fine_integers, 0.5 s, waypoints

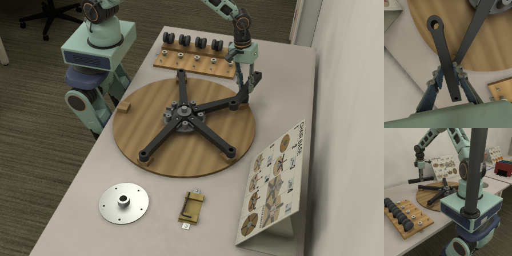R 629 -38 119, 18 -5 -98, -94 27 -18, 28. Base. Camera 727 -1314 1116, -17 69 -70, 97 25 1
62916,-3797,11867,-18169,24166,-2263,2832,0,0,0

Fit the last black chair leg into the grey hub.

61820,-4448,11924,-17580,24807,-2149,1672,2,-11,0
